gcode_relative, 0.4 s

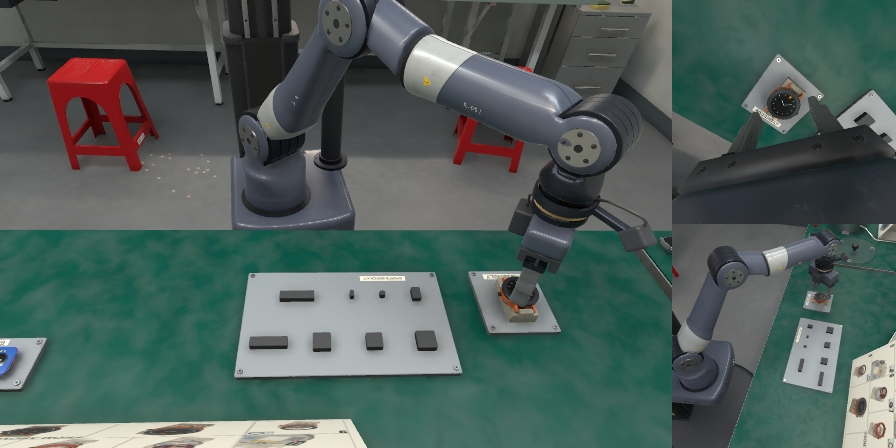R 539 315 67, 2 3 -100, 74 -67 0, 68. Camera 861 -35 513, -71 16 -68, 19 98 4

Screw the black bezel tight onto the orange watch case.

G91 G1 X-4.9 Y-5.1 Z20.1 A10.2 B-9.3 C-0.8 S68.1
